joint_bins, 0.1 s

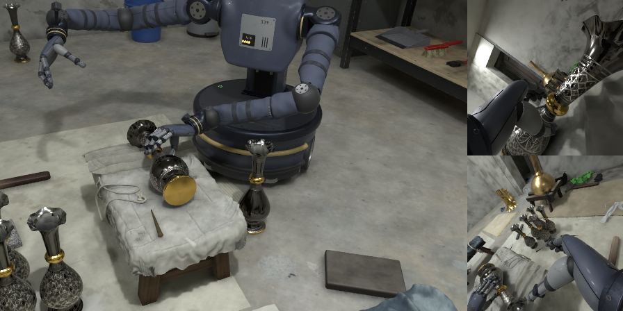R joints 2 74 14 83 108 -61 35, 529 -504 490, 25 81 -54, 87 -43 -24, 96, tips 15 -12 123, 21 106 124, 4 106 125, -13 107 122, -28 104 102. L joints 64 5 -104 81 -26 -53 89, 593 -162 302, 69 -18 -70, -51 56 -65, 61, tips 15 -9 124, 21 -82 125, 4 -88 125, -12 -91 122, -27 -93 108. Torso joints 128. Camera 1656 392 1056, -81 -24 -53, -31 95 6

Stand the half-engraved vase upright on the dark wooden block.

128 128 128 128 128 128 128 255 128 128 128 128 128 128 128 128 128 128 128 128 128 128 128 126 126 128 122 125 131 130 138 128 127 128 128 129 128 128 129 128 128 129 128 128 128 128 129
